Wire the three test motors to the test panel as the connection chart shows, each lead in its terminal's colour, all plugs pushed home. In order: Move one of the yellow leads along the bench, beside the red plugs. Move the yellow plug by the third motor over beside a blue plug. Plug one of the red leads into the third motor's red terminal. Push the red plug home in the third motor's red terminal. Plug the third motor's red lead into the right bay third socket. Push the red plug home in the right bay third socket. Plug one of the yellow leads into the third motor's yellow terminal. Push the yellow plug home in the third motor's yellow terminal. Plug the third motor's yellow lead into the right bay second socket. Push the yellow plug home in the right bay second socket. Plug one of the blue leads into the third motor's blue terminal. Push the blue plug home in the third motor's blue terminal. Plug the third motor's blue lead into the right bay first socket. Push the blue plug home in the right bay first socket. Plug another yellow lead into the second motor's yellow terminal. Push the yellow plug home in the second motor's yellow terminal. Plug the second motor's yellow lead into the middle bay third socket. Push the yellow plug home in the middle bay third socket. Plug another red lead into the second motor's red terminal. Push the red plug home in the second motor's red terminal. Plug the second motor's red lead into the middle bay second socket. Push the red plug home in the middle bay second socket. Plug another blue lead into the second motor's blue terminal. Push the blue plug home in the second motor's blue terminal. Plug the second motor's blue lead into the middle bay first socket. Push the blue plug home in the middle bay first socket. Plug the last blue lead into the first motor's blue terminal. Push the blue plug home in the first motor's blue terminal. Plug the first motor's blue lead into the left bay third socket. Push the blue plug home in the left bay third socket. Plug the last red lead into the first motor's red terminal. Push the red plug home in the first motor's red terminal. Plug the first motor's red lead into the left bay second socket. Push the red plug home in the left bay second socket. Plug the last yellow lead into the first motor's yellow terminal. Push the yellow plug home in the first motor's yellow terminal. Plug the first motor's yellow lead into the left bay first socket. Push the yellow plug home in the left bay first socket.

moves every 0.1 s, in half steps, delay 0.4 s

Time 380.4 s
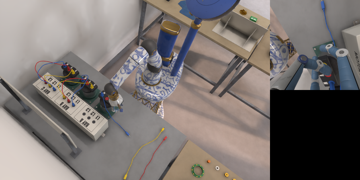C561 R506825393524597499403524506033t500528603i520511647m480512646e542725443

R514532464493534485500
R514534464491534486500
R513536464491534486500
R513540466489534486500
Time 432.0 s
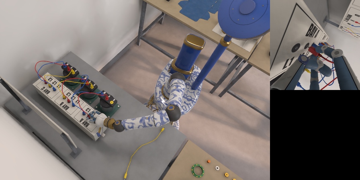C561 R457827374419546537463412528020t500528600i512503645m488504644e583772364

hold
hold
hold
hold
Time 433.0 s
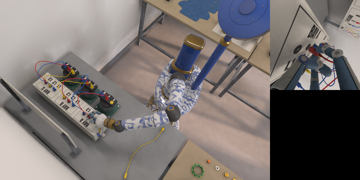C561 R457829374419546537463412528020t500528600i512504645m488505644e583773364

Ri501503502m499502503
hold
Rt500500501i498500501m502500502
hold
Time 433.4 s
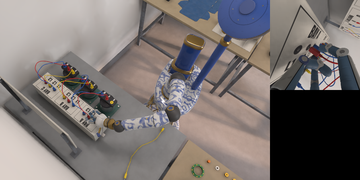C561 R457829374420546537462412528033t500528600i521509644m479510643e582773364

Rt500500502
Rt500500502
hold
R500500502500500498500
R500496502498500492500
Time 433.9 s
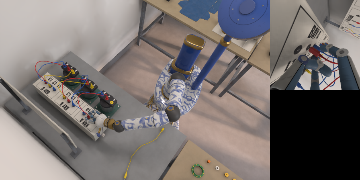C561 R457829374420546537462412528034t500528602i520511647m480512647e582773364

R500492502499500486500
R498490502498498480500
R498490500495498479500
R497488503495500479500
R498488502496500480500
R498490502496500480500
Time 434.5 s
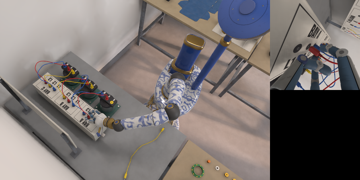C561 R457828374422551537458414529033t500528602i520511647m480512647e581769366

R498490502497500484500
R498494502498500490500
hold
hold
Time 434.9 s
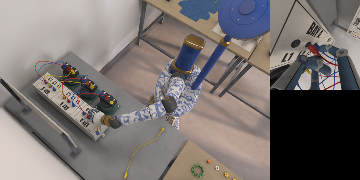C561 R457826374431564535444423531033t500528602i520511647m480512647e573759375

hold
Ri492496500m509495500
Ri485492493m515491493
Ri485492492m515491492
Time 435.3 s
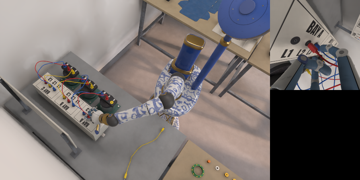C561 R457826374435568534440427532033t500528602i520511647m480512647e571757377

Ri486492491m515492491
R500500500i486492490m514493490
Rm514494490
hold
Ri485495491m514495491
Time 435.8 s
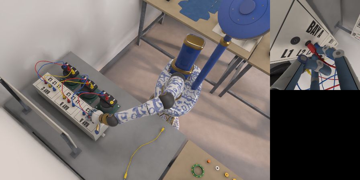C561 R457826374435568534440427532018t500528602i510506643m490505643e571757377

Rm513496492
Rt500500498
hold
hold
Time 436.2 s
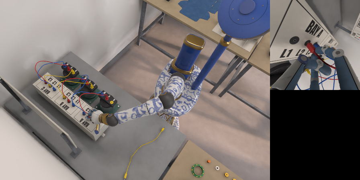C561 R457825374435568534440427532016t500528602i511503643m492503642e571757377

R498508500
R497514503
R498522500
R500530500
R500532502t500500502
R500526502502500498500
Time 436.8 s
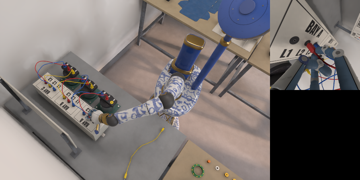C561 R456826375435568534440427532016t500528600i511504643m492504642e570758377

R502524500
R501522496t500500498
R498512498
R497500503
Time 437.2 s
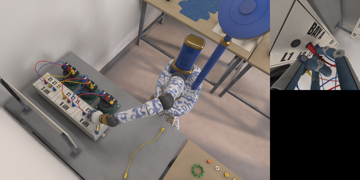C561 R456828374434568533440426532018t500528601i511507643m492507642e570759376

R495492505
R497488505
R498490502t500500501i485495491m513495492
Rm512498493
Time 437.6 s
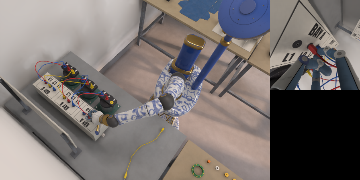C561 R457828374434567534440426531020t500528601i510509643m491509642e570759376

Rt500500502i485498492
Rm513501494
hold
Rt500500498i503502499m493504502
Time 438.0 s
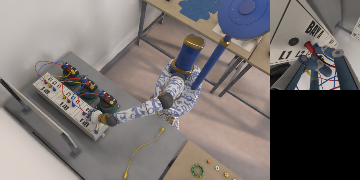C561 R456826375435568534439427531015t500528600i510502642m492501641e570758377

Ri507504499m493504499
Rm493503499
Ri507504499m493503499
Ri508506503m490507504
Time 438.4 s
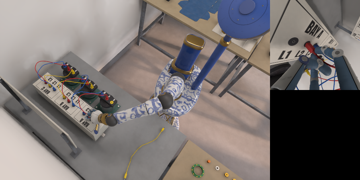C561 R455826375435568534439427531015t500528602i510502642m492501641e570758377

Rt500500501i505505504m494506505
Ri501503504m498504504
Rt500500502i499502503m500502503
hold
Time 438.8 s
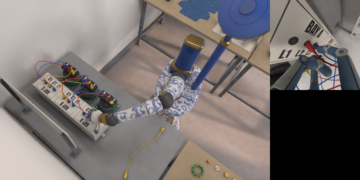C561 R456826375435568534439427531024t500528600i516506641m486505640e570758377

hold
Ri500500501
hold
hold
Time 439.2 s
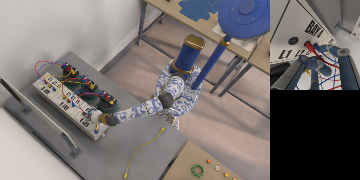C561 R456826375435568534439427531033t500528601i520511645m480511646e570758377

R519484492
R537466481498500498500
R550444475496500491500
R554434474493498485500
R562434468489492478500
R571442461488486474500
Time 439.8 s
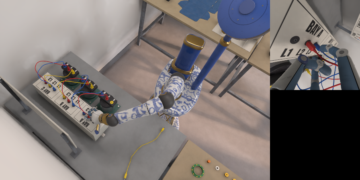C561 R458824374435568534439427532033t500528602i520511647m480511646e571757377

R575454459489480470500
R577466458489478470500
R577470458491476469500
R579474460491474469500
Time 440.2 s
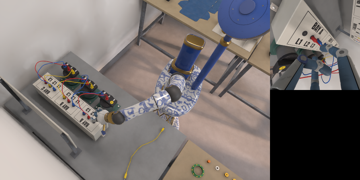C561 R471811367442577526430437533034t500528602i520511647m480511646e578746383

R577482466493474469500
R576490473495474470500
R575498477495472470500
R574506483498472472500
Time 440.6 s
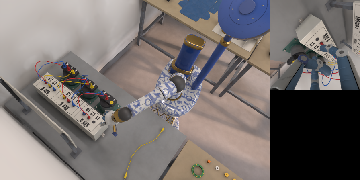C561 R487804358456589512414455524033t500528602i520511647m480511646e582736392

R574514490500470471500
R574520492500470471500
R573524496502470473500
R572528500505468474500
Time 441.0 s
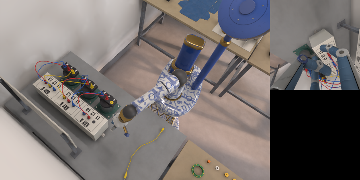C561 R506803352476597501403476504034t500528602i520511647m480511646e584730400

R572534502505468474500
R573536504505468476500
R571536507507468476500
R571538507509470477500
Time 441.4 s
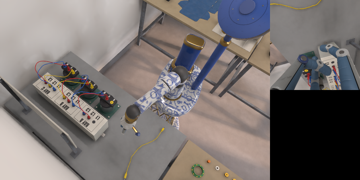C561 R520807351492600499401492485034t500528602i520511647m480511646e585729403

R571540505511470477500
R571538505511470477500
R569538505511468477500
R567540506514470479500
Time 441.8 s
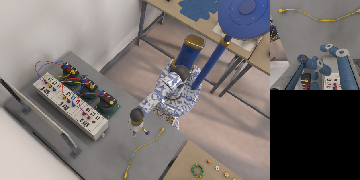C561 R537816352510599505409511460033t500528602i520511647m480511646e586728404

R566542504516470480500
R566542504518470480500
R564544504518472480500
R562544504518474482500
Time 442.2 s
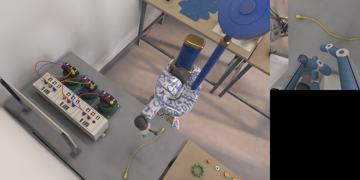C561 R551823353522596515421526444034t500528602i520511647m480511646e586730401

R560546503520474481500
R558548503522474481500
R556552504525476482500
R555554506525476484500
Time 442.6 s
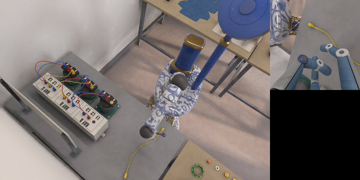C561 R566833355530589535441546433033t500528602i520511647m480511646e585736391

R550562511522480487500
R543568517516484490500
R529564520
R517552519
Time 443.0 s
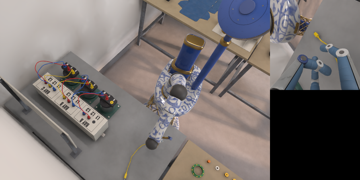C561 R579844356533577555461564434034t500528602i520511647m480511646e586746380

R507530511500500500500
R501510504
hold
hold
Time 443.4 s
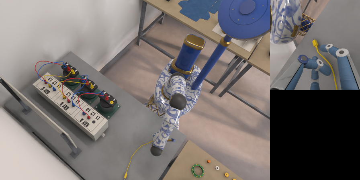C561 R585856360531570564469571437033t500528602i520511647m480511646e586753374

R499494506495504503500
R499490513489508507500
R500486516483510508500
R500488518483510508500
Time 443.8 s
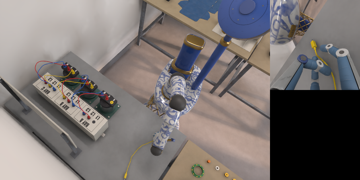C561 R585858361531570564469571437034t500528602i520511647m480511646e586755373

R503494522484510510500
R505502523486510509500
R509516523
R510528518496502501500
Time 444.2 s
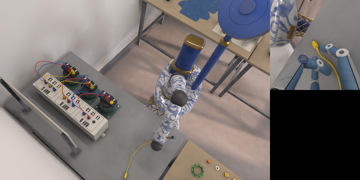C561 R585856363532577555462564433034t500528602i520511647m480511646e587749377

R509530514
R507524513500500500500
R504514507
hold
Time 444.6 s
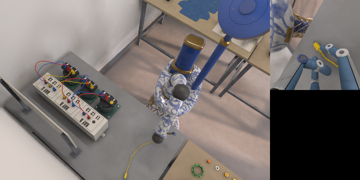C561 R587860368531583547455556430033t500528602i520511647m480511646e588743382

R500500500
hold
Ri492496500m508496500
Ri485492493m514492494
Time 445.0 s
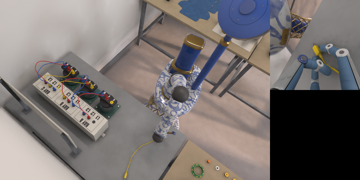C561 R588863369531583547455556430034t500528602i520511647m480511646e588744381

Ri485492492m515492492
Ri485492491m514492491
Ri485494491m515494491
Ri484497491m516497491
Rm517499491
